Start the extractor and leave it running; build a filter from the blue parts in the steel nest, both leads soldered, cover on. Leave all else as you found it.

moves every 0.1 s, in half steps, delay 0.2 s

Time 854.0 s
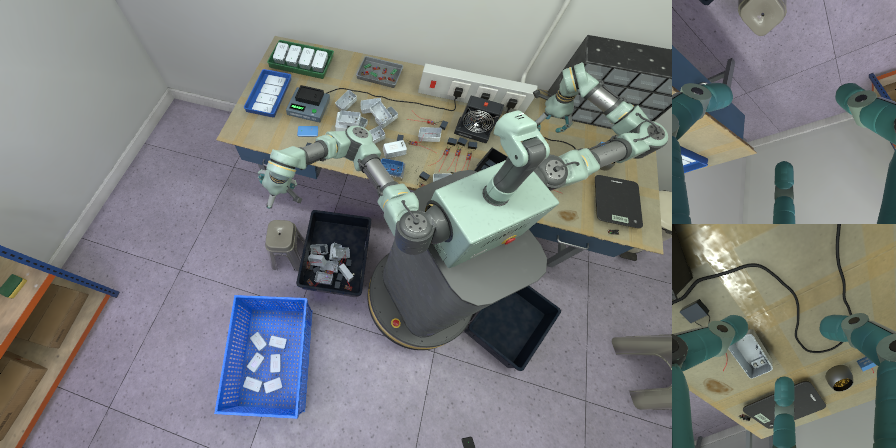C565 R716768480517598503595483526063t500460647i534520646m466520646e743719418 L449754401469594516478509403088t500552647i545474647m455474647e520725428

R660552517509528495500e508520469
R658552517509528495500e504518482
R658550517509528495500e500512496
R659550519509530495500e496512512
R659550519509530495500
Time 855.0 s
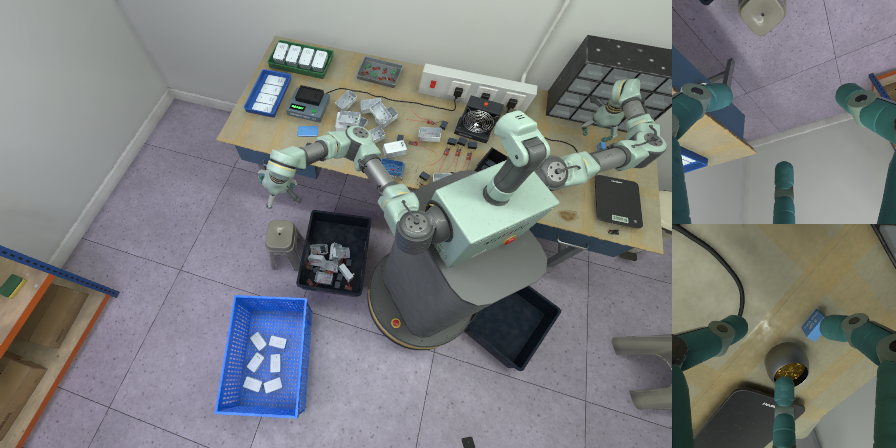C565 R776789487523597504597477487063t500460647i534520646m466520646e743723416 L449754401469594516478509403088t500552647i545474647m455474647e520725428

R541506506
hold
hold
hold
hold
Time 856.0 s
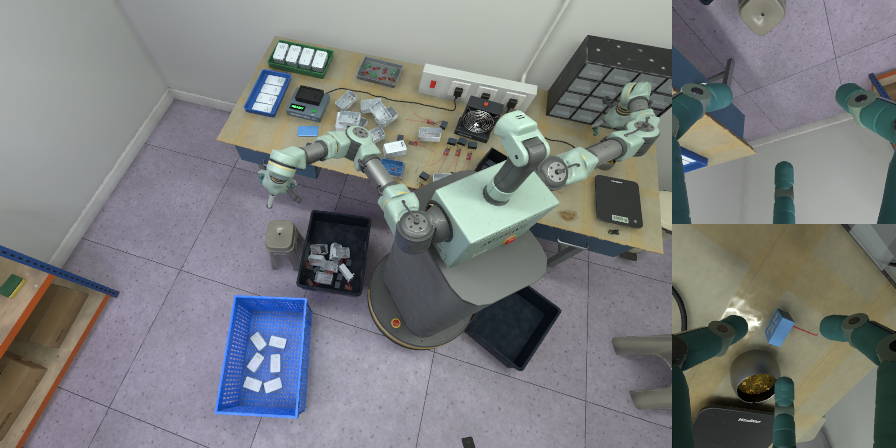C565 R788793489526596505595476479063t500460647i534520646m466520646e740721425 L449754401469594516478509403088t500552647i545474647m455474647e520725428

R493494494
hold
hold
hold
hold
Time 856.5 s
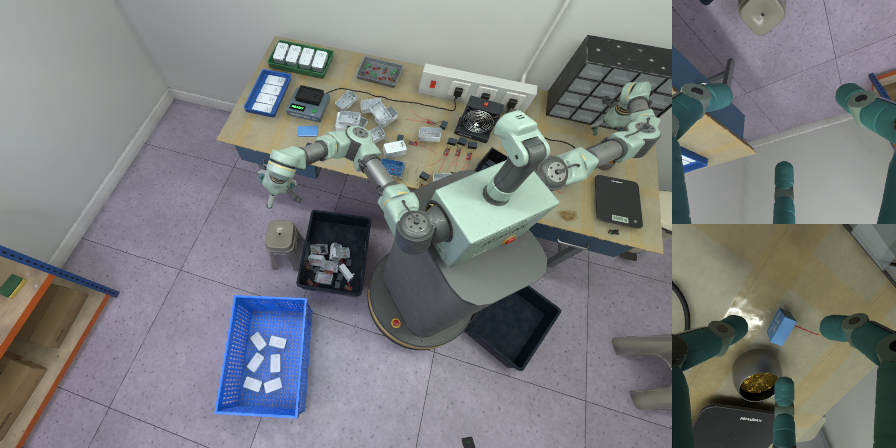C565 R787792489526596505595476479063t500460647i534520646m466520646e740721424 L449754401469594516478509403088t500552647i545474647m455474647e520725428

hold
hold
hold
hold
hold
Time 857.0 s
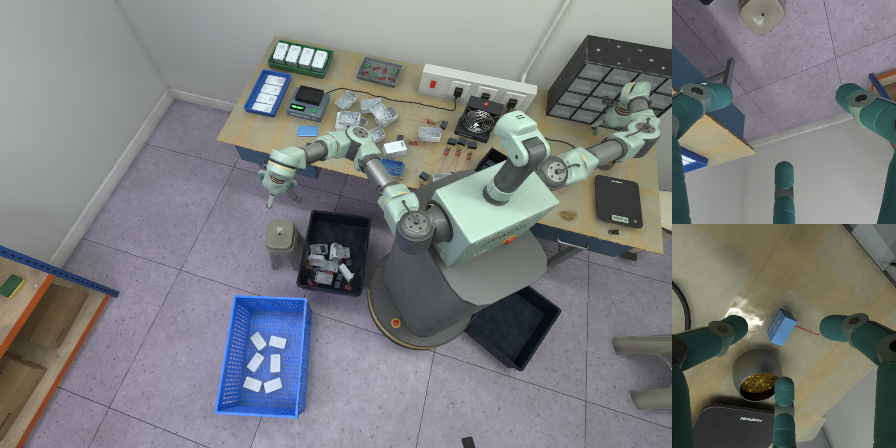C565 R787792489526596505595476479063t500460647i534520646m466520646e740721424 L449754401469594516478509403088t500552647i545474647m455474647e520725428

hold
hold
hold
hold
hold
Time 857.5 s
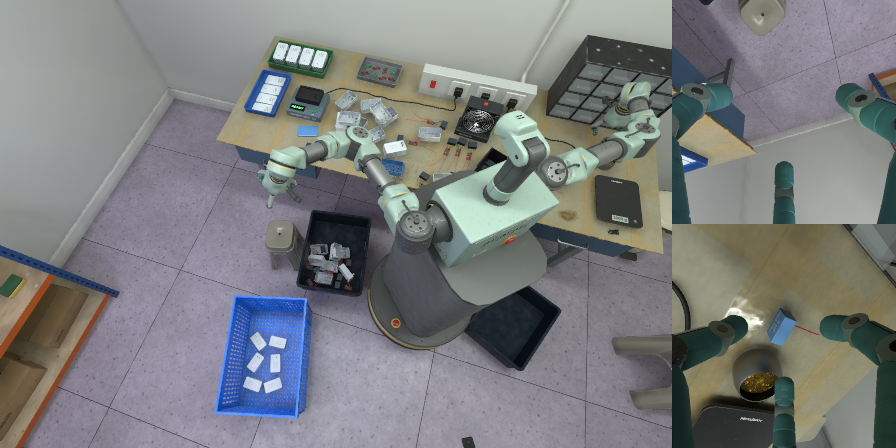C565 R787792489526596505595476479063t500460647i534520646m466520646e740721424 L449754401469594516478509403088t500552647i545474647m455474647e520725428

hold
hold
hold
hold
hold
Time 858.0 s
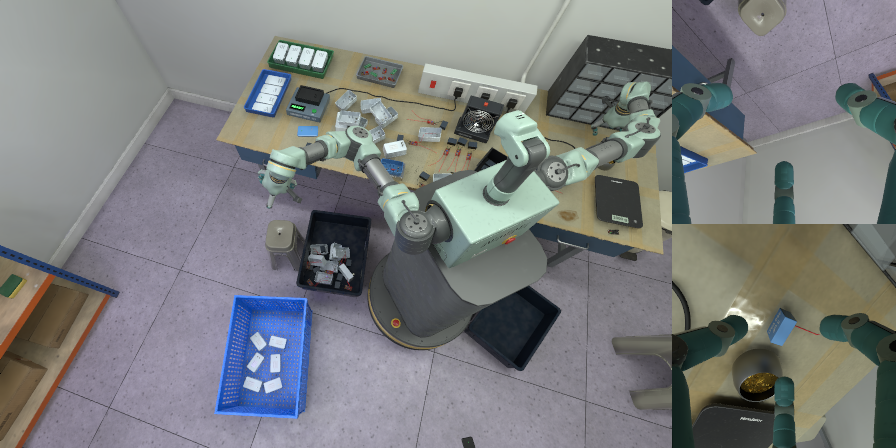C565 R787792489526596505595476479063t500460647i534520646m466520646e740721424 L449754401469594516478509403088t500552647i545474647m455474647e520725428

hold
hold
hold
hold
hold
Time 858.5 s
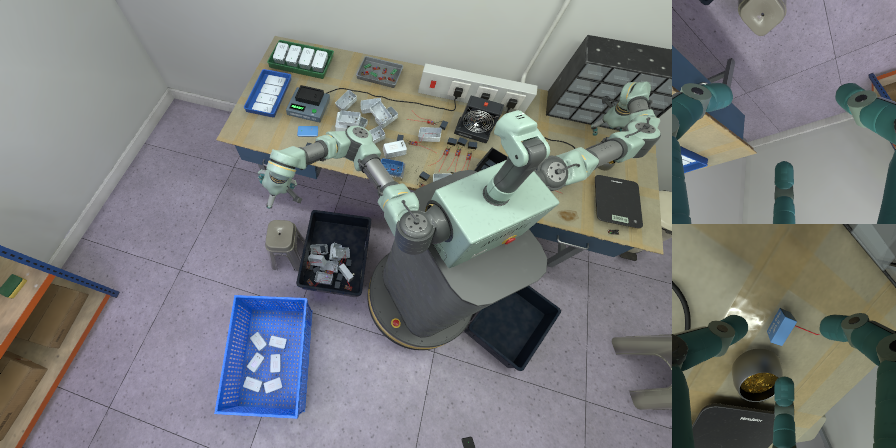C565 R787792489526596505595476479063t500460647i534520646m466520646e740721424 L449754401469594516478509403088t500552647i545474647m455474647e520725428

hold
R500500496t500508500i493496500m506496500
R504504494t500512500i490494500m510494500
R507510491t500512500i490494500
R510516488t500504499i495497499m505497499
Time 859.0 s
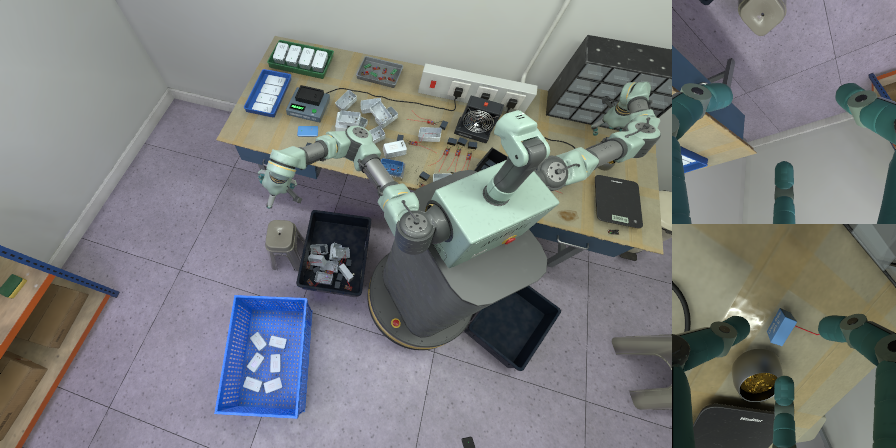C565 R787793489526596505595475479052t500467647i530517646m470517646e740721424 L449754401469594516478509403088t500552647i545474647m455474647e520725428

R513522484498500501500t500516494i480488491m520488491
R515524484t500502499i497499499m502498499
R516524485497500499500t500512496i486492494m514492494
R516524485t500493504i508505505m492504505
R516522485t500494503i507504504
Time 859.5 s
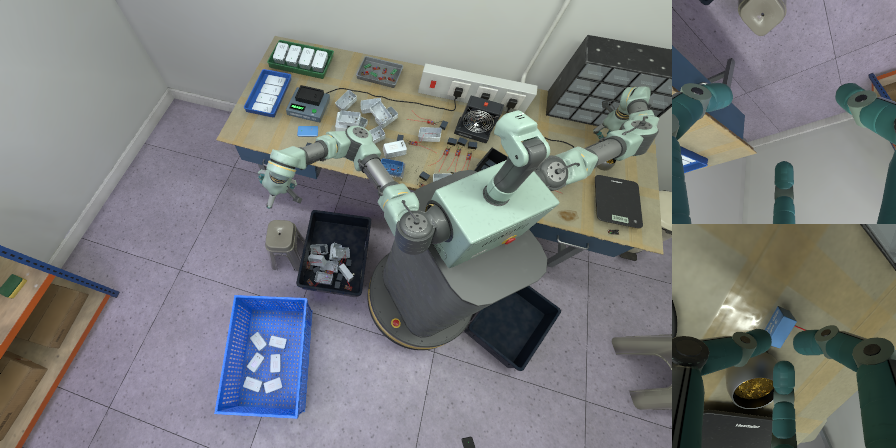C565 R790798487526597504595476479023t500479644i516509643m484509643e739721427 L449754401469594516478509403088t500552647i545474647m455474647e520725428

R514520486499502498500
R512516487
R508510488m499501500
R503504492
hold
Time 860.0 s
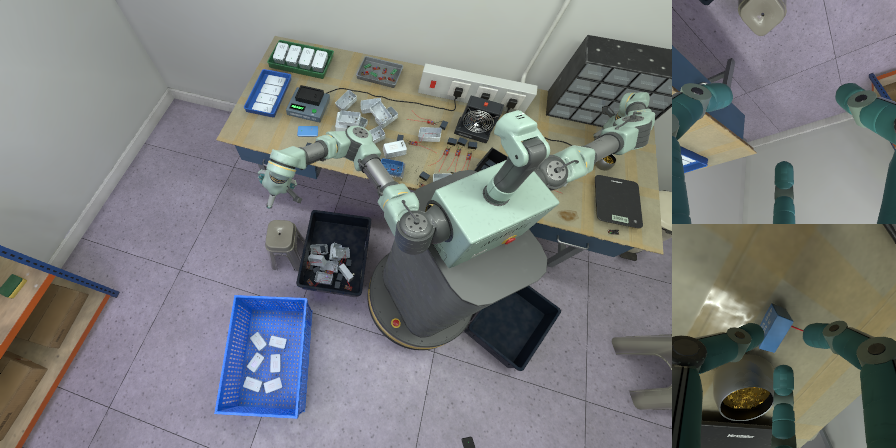C565 R793803485527596503594474479036t500474647i522513647m477513647e737720431 L449754401469594516478509403088t500552647i545474647m455474647e520725428

hold
hold
hold
hold
hold
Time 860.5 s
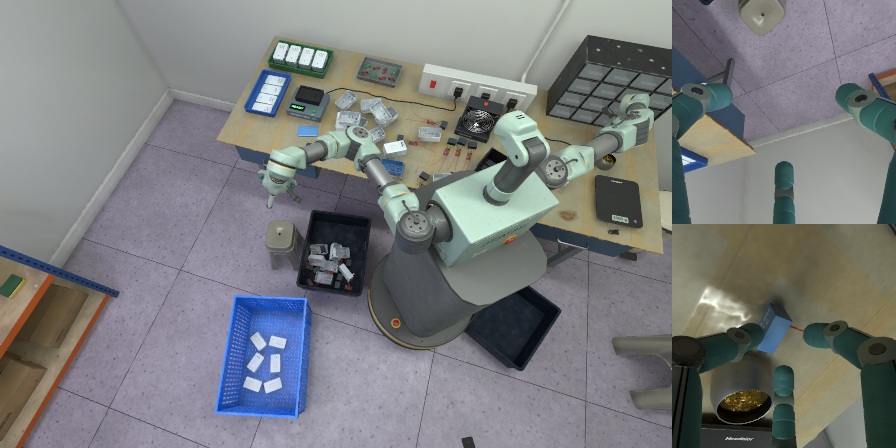C565 R794803485527596503594474479036t500473647i523513647m477513646e737720431 L449754401469594516478509403088t500552647i545474647m455474647e520725428

hold
hold
hold
hold
hold
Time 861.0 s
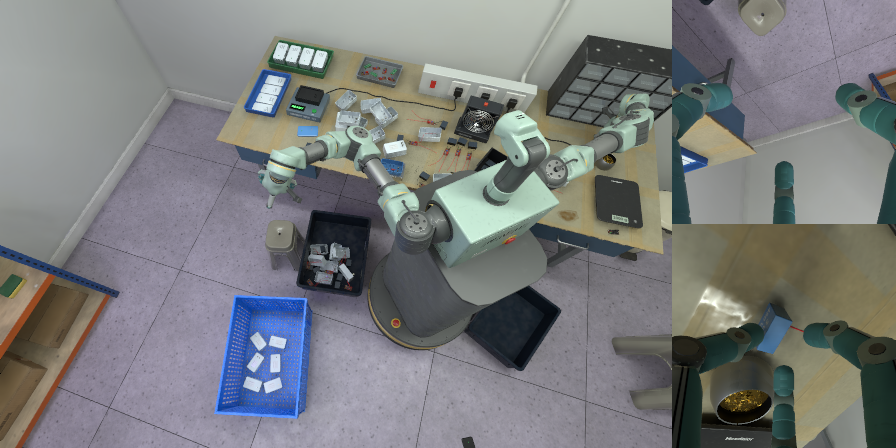C565 R794803485527596503594474479036t500473647i523513647m477513646e737720431 L449754401469594516478509403088t500552647i545474647m455474647e520725428

hold
hold
hold
R496498495
R496500495
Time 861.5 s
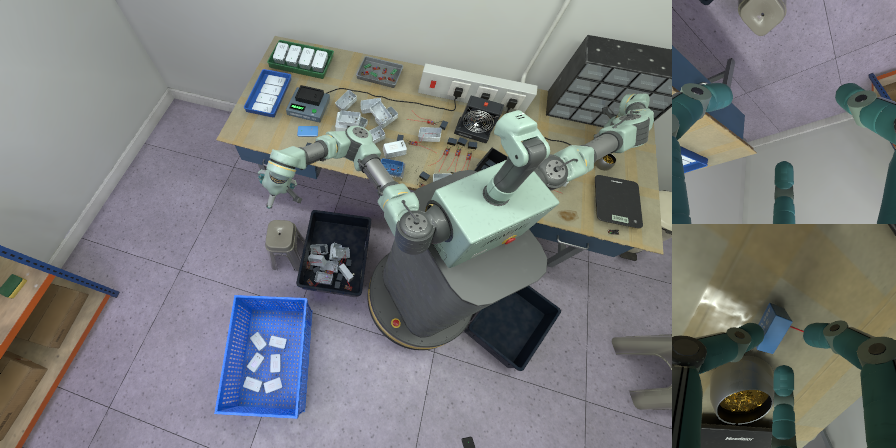C565 R794803485527596503594474479036t500473647i523513647m477513646e737720431 L449754401469594516478509403088t500552647i545474647m455474647e520725428

R496506495
R496510495
R496514495
R498516494
R498514494
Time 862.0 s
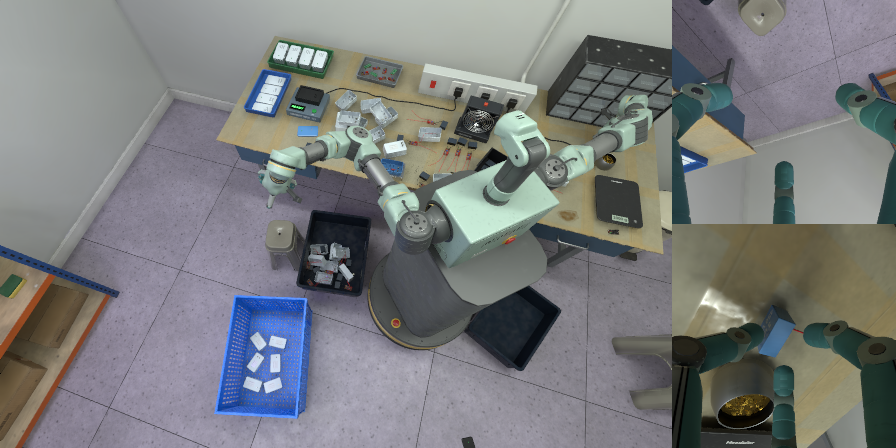C565 R793805484527596503594474479036t500473647i523513647m477513646e736720433 L449754401469594516478509403088t500552647i545474647m455474647e520725428

R499512496
R497508497
R497506497
hold
hold
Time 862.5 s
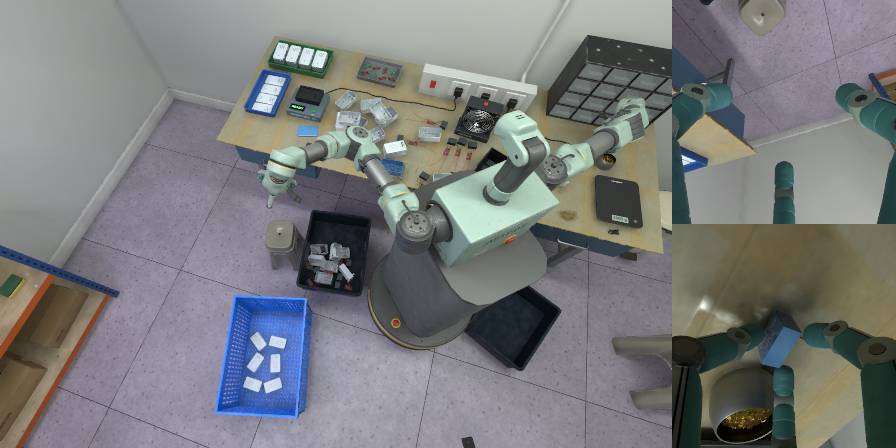C565 R793809484527596503594475479036t500473647i523513647m477513646e734721436 L449754401469594516478509403088t500552647i545474647m455474647e520725428

hold
hold
hold
hold
hold
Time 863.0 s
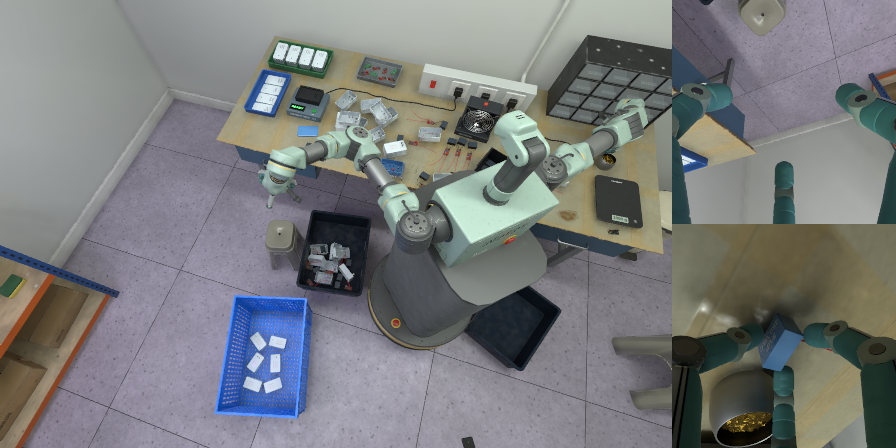C565 R793809484527596503594474479036t500473647i523513647m477513646e734722436 L449754401469594516478509403088t500552647i545474647m455474647e520725428

hold
hold
hold
hold
hold
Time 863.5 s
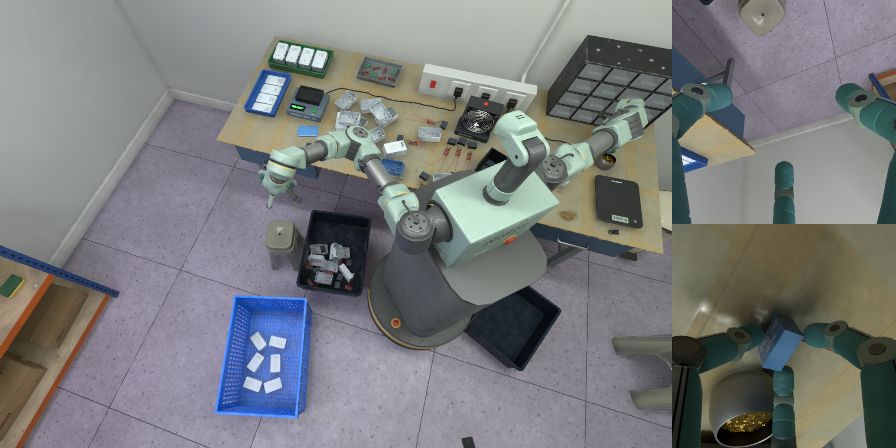C565 R793809484527596503594474479036t500473647i523513647m477513646e734722436 L449754401469594516478509403088t500552647i545474647m455474647e520725428

hold
hold
hold
hold
hold
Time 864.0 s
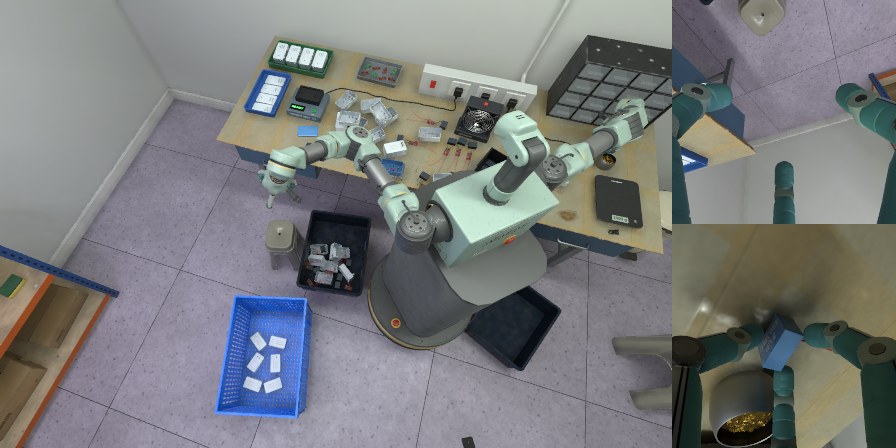C565 R793809484527596503594474479036t500473647i523513647m477513646e734722436 L449754401469594516478509403088t500552647i545474647m455474647e520725428

hold
hold
hold
hold
hold
